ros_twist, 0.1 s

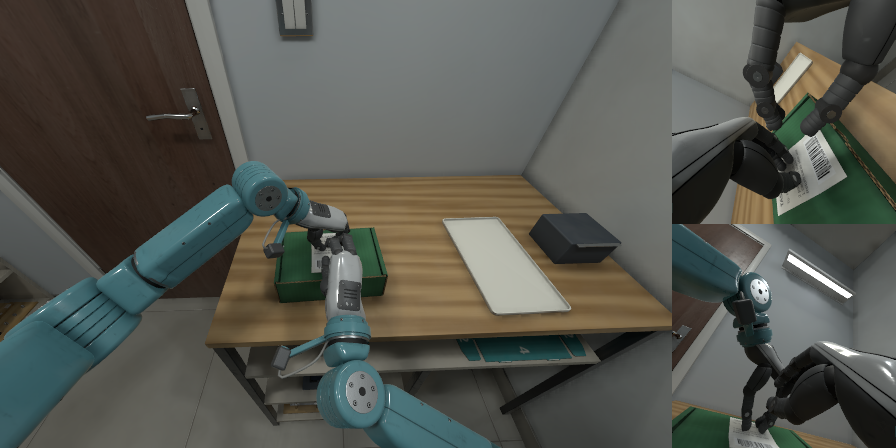R 498 -4 145, 89 19 -42, 46 -30 84, 15, tips 17 32 124, 21 63 126, 4 62 125. L 573 -1 90, 23 2 -97, -25 97 -4, 14, tips 17 -34 124, 21 -63 126, 4 -62 125. Base. Head -2 42. Camera 187 -3 499, 74 -3 -67, -4 -100 0

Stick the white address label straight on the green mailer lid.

right_twist: {linear: {x: -0.008, y: -0.001, z: 0.007}, angular: {x: 0.00, y: 0.00, z: 0.00}}
right_gripper: {position: 0.015}
right_thumb: {thumb_x: -0.010, thumb_y: -0.001, thumb_z: 0.002}
right_index: {index_x: 0.000, index_y: 0.000, index_z: 0.000}
right_middle: {middle_x: 0.000, middle_y: 0.000, middle_z: 0.000}
left_twist: {linear: {x: 0.000, y: 0.000, z: 0.000}, angular: {x: 0.00, y: 0.00, z: 0.00}}
left_gripper: {position: 0.016}
left_thumb: {thumb_x: 0.000, thumb_y: 0.000, thumb_z: 0.000}
left_index: {index_x: 0.000, index_y: 0.000, index_z: 0.000}
left_middle: {middle_x: 0.000, middle_y: 0.000, middle_z: 0.000}
cmd_vel: {linear: {x: 0.000, y: 0.000}, angular: {z: 0.00}}
head: {pan: 0.00, tilt: 0.00}
